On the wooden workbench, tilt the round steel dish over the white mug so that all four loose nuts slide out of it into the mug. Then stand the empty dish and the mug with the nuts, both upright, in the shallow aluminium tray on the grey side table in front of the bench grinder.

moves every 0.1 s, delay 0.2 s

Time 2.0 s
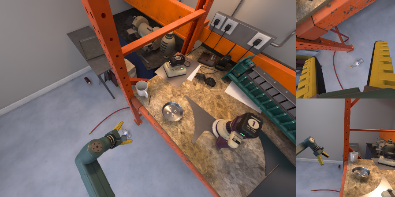C563 R466663276538582543549522416092e476625185 E551564

hold
E490500
E465499
E432497
E402496
E384496
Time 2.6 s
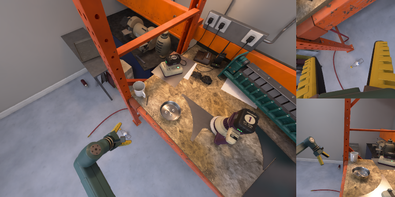C563 R464663273535582546555522420092e480625183 E547563

E384496
E402496
E436498
hold
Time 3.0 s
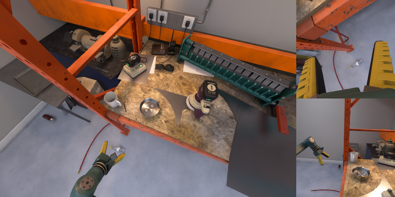C562 R450663250507582557588522458092e510625180 E517562

hold
hold
hold
hold
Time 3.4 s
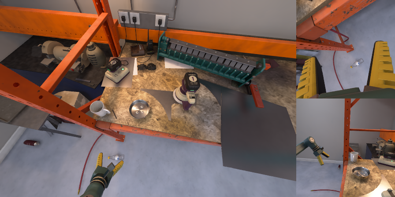C562 R449663244501582557592522468092e516625182 E510562

hold
R503499504499502501460
R507498509498504503460
R512496517497508505460
R518495525496512507460
R525492535495517511460
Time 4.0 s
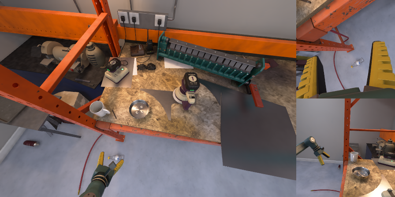C562 R451663246501583556591523465083e516625180 E510562

R531491541493521513461
R533493546493522513500
R534496549493522512500
R536501549493521512500
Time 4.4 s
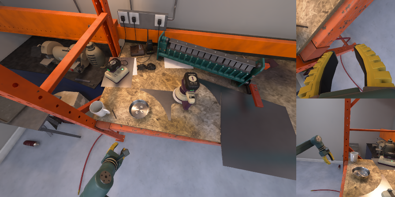C562 R463660262500588547572533439023e501627176 E510562

R536506549494519511500
R535511547494517510500
R533513545495516509500
R529513540496514507500
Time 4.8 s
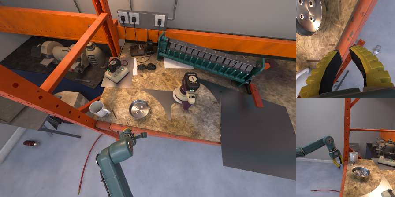C562 R477661281497592539548536420020e491628187 E510562

R524511532497511506500
R516508522498507504500
R510505513498505502500
R504502506
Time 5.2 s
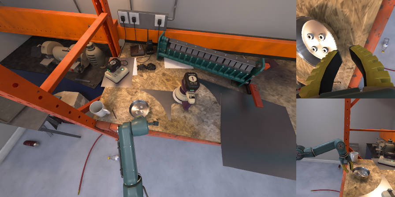C562 R489666298493594534527535410020e488627205 E510562

hold
hold
R499500500
hold
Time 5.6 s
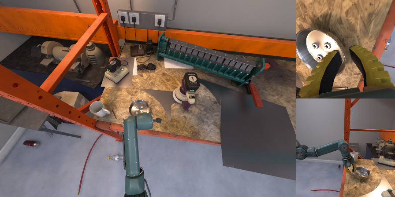C562 R492667301492594533522533408020e489626209 E510562

hold
R496497501
R492497503
R492504506
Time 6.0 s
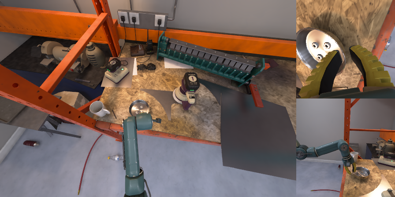C562 R492667301492594533522534408020e489626209 E510562

R495514507
R496520507
R497520507
R498518505
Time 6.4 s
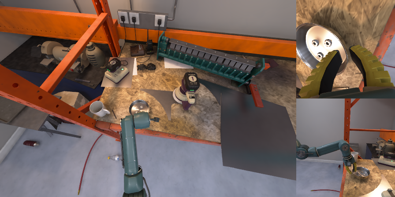C562 R489669303493594533522533408020e488626211 E510562

R499513504
R500507502
hold
hold
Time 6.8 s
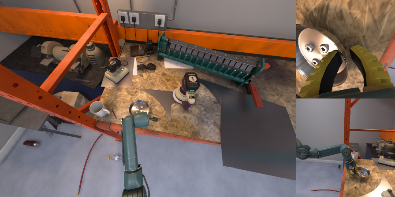C562 R488677306492594532522533408020e487626212 E510562

R500500500500500500481
hold
hold
hold
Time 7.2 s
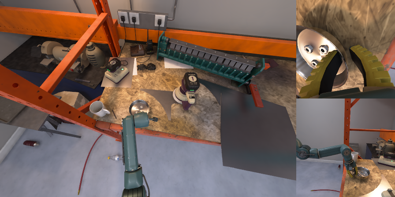C562 R488677306492594533522534408012e487626212 E510562

hold
hold
hold
hold
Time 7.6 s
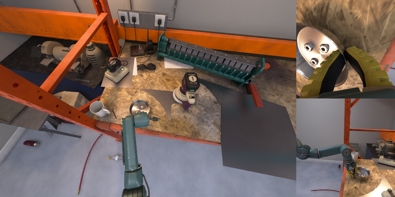C562 R488677306492594533522534409002e487626212 E510562

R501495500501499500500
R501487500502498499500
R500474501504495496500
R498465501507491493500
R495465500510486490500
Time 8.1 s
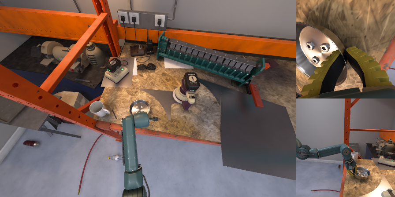C562 R489674306493594534525535410001e487626211 E510562

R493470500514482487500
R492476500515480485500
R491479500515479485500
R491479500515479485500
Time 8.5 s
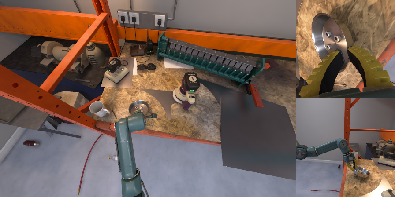C562 R487661306498589546546542422010e487627206 E510562

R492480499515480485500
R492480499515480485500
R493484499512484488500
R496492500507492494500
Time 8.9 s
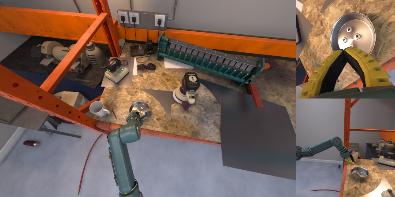C562 R483651306500576565576541451000e488628197 E510562

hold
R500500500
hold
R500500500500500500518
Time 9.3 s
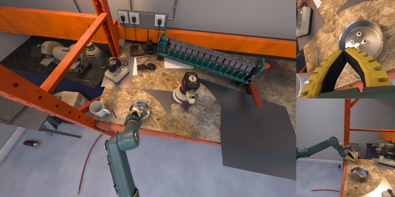C562 R481647306498569573587537467000e489629193 E510562

R501502500499502501500
R502504498497504503500
R504507496493509507500
R507511494489515511500
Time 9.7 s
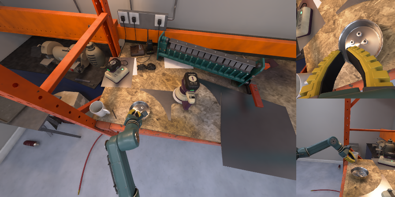C562 R481647306499569572587537466013e489629193 E510562

R509514494486519514500
R510517492484521516500
R510518491483523517500
R511518491483523517500
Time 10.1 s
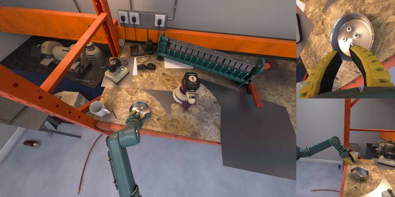C562 R484652303501579562571543445019e488628197 E510562

R509518493484521516500
R508519494486518514500
R504523499490513509500
R501528505495507505500
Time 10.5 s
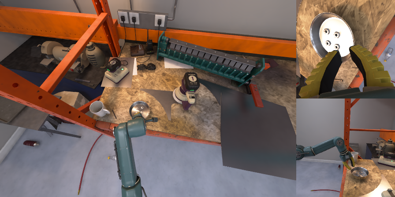C562 R488660300496591541537540416019e488627204 E510562

R499528508498502502500
R498524508
R498519507
R498515505500500500481
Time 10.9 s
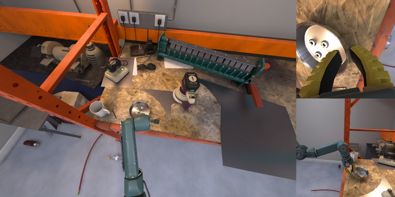C562 R489671301492594533522534408019e488627208 E510562

R499509503
hold
hold
hold
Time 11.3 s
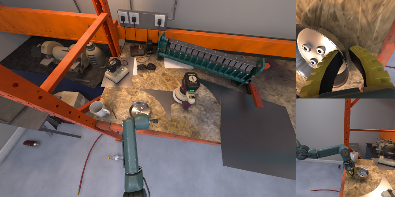C562 R489677303492594533522534408011e488627210 E510562

hold
hold
hold
R501495500501499499500
R501487500502498498500
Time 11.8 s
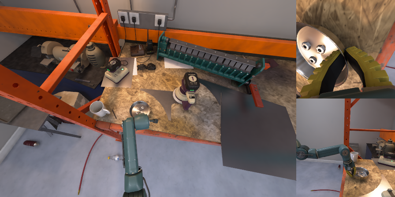C562 R488677303492594533522534409001e488627210 E510562

R500474500504495496500
R499465501507491493500
R496465502510486490500
R493469503514482487500
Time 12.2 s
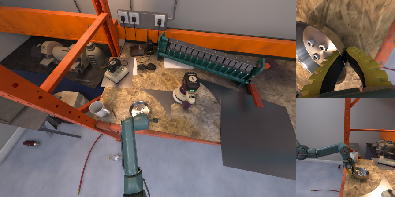C562 R489672303493593535527536411001e488627209 E510562

R491474502516480485500
R491476502516479485500
R491477503516479485500
R491477503516480486500
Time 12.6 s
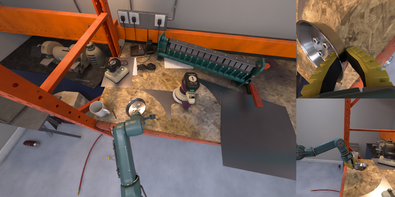C562 R486658304500585553559542431002e488628200 E510562

R491479502515480486500
R492480502514482487500
R494485502511487491500
R496490501507491495500
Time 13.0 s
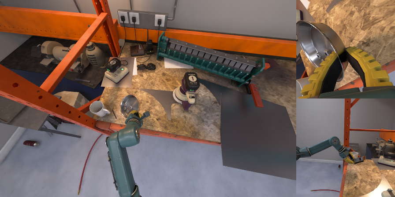C562 R482649305500573568582539459002e489628194 E510562

R498495501504495498500
R500498500502499500500
R500500500
hold
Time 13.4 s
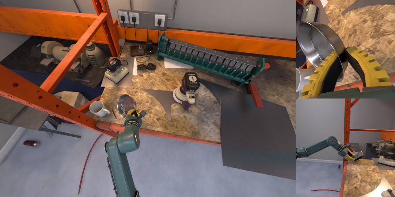C562 R480645305496565576591533476002e490629191 E510562

hold
R500499500501500501500
R497498502
R493497506502499499500
R484494514503496497500
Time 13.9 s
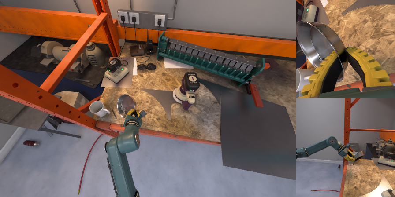C562 R480645305496565576591534476002e490629191 E510562

R474490522504494496500
R463485529505493495500
R456484534506492493500
R453483536506491493500
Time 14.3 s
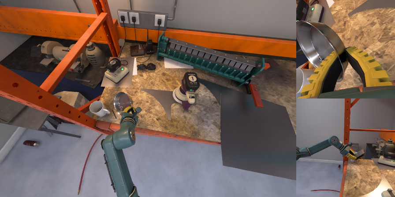C562 R472642313495562578594529483002e486628200 E510562

R453483535506490493500
R457485529507491493500
R464488520508494493500
R473493507510498492500
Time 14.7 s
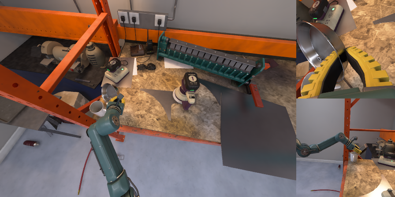C562 R454636326492558581598520495002e479625211 E510562

R480497494514501491500
R485501487515502491500
R489501488512501493500
R494499494508500497500
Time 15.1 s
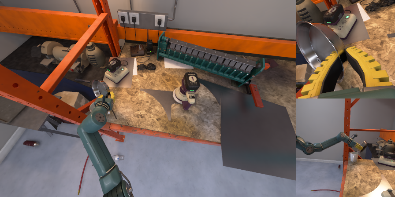C562 R442633330496546589600507501001e473624214 E510562

R498499498
R500500500501500500500
hold
R500499500
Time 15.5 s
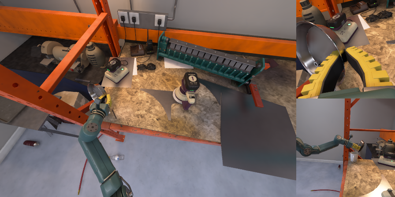C562 R438633327500536593600499501001e474627210 E510562

R500499499501501500500
R498498497504502498500
R496498494507504494500
R493498491510505491500
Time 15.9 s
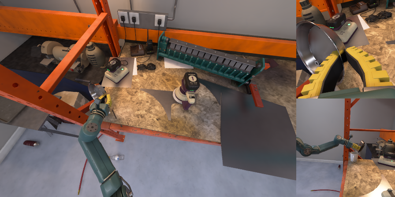C562 R438633327501535594600498500001e474627210 E510562

R492498490512505491500
R494498491512504492500
R495498492511504492500
R495497493510503493500
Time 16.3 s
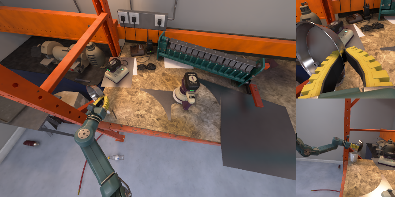C562 R436633323512520597599486491001e473629208 E510562

R494497493510503493500
R494496492511502493500
R494497492512502492500
R494498492512502492500
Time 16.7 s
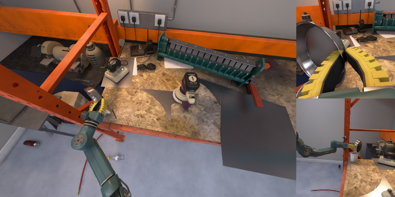C562 R434632320517506598596477485000e472629208 E510562

R494497493511502493500
R495498494509502495500
R497499496506501497500
hold
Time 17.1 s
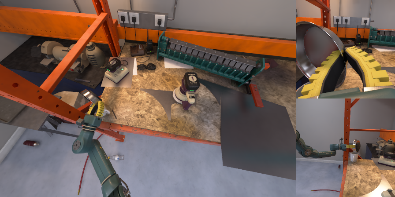C562 R431631316520487597592469477000e471630209 E510562

hold
R501499500500500500500
R500499500
R500499500
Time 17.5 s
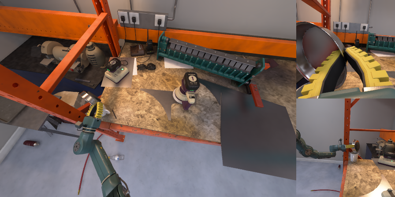C562 R430631315520482596591467475000e471630210 E510562

hold
R502499502499500501500
R505498504497499503500
R511496507493497507500
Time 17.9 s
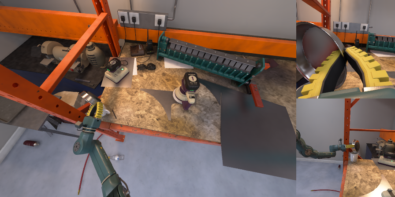C562 R430631315520482596591467475000e471630209 E510562

R519495511488496511500
R524495514483495514500
R525495515481494515500
R523498512480494516500
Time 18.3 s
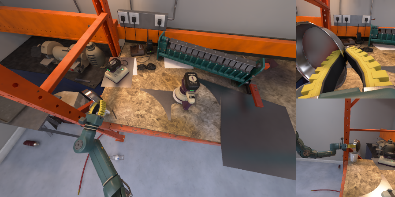C562 R435630318517495598595473482000e474630207 E510562

R519501506479496517500
R513505499478497517500
R508508492476498517500
R505509485474499517500
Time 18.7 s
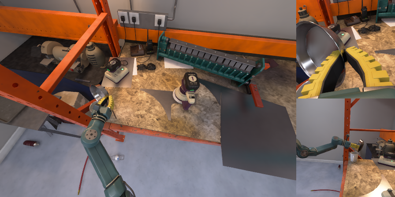C562 R446629323505532595600495496001e478628206 E510562

R501509479473500516500
R499510476473501516500
R498511475472502516500
R499510475472502516500
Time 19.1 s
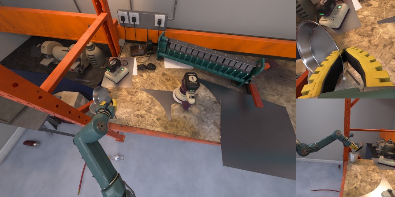C562 R448634316492565576598518495001e477623208 E510562

R499510475472502516500
R499511472472502516500
R498512468473503516500
R497515460475505515500
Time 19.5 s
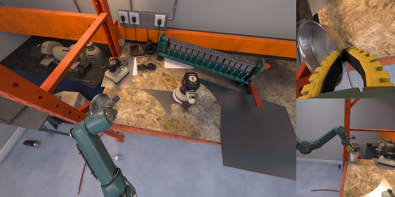C562 R447638304475586544592536482001e478619214 E510562

R495519450477506513500
R493522444483507510500
R492523442490508505500
R491523441496508501500
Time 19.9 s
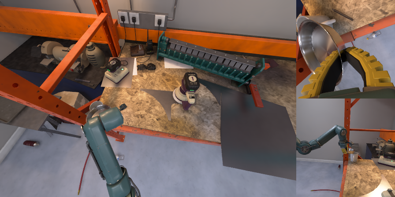C562 R445645286458590516581544462002e483622205 E510562

R490523442501508498500
R492520446504507497500
R493516454504505497500
R494512466503504498500
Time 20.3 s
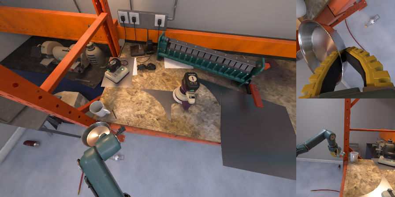C562 R441653264460590517576543452002e491625188 E510562

R495508478502503499500
R498504488e511502496
R499501496
R500500499
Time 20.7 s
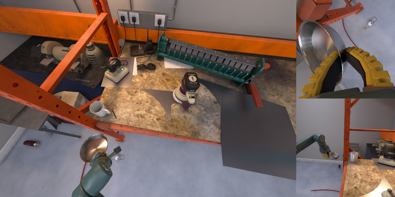C562 R438659248465591524575542449002e504624177 E510562

hold
hold
B500501500
B500504500
B500509500
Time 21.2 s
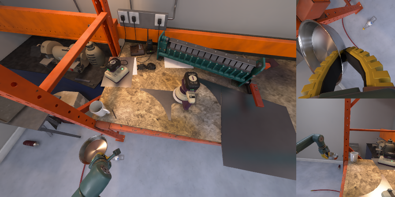C562 R438659247465591524575542449002e504624177 E510562

B500514500
B500518500
B500523500
B500527500
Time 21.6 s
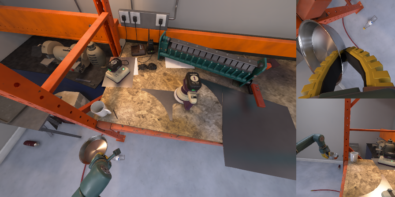C562 R438659247465591524575542449002e505624177 E510562

B500531500
B500535500
B500540499
B500544499
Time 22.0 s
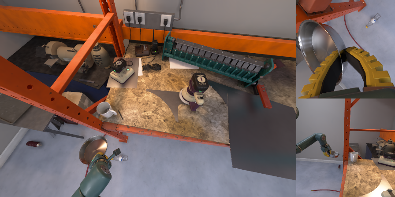C562 R438659247465591524575542449002e505624177 E510562

B500547500
B500551500
B500554500
B500557500
